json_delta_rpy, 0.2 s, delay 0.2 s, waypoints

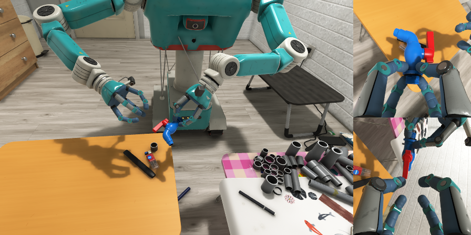R 610 -227 509, 52 77 -37, 71 -15 69, 31, tips 0 -22 123, 22 0 123, 0 22 123, -22 0 123. L 604 -110 470, 35 -63 -69, 15 -69 71, 20, tips 0 17 121, 17 0 122, 0 -17 122, -18 0 122. Camera 1054 -162 859, -77 7 -64, 7 100 3

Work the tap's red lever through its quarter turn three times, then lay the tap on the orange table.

{"right": {"position": {"x": 1.9, "y": 1.4, "z": -3.5}, "rotation": {"roll": 1.7, "pitch": 0.5, "yaw": -1.0}, "index": {"index_x": 1.0, "index_y": 0.0, "index_z": 0.8}, "middle": {"middle_x": 0.0, "middle_y": 1.2, "middle_z": 0.8}, "ring": {"ring_x": -1.2, "ring_y": 0.0, "ring_z": 0.8}}, "left": {"position": {"x": -3.1, "y": -20.5, "z": 4.0}, "rotation": {"roll": -2.2, "pitch": 0.6, "yaw": 0.5}, "grip": 0.05, "thumb": {"thumb_x": 0.0, "thumb_y": -21.4, "thumb_z": -13.3}, "index": {"index_x": -33.4, "index_y": 0.0, "index_z": -25.4}, "middle": {"middle_x": 0.0, "middle_y": 31.0, "middle_z": -22.6}, "ring": {"ring_x": 32.4, "ring_y": 0.0, "ring_z": -23.1}}}
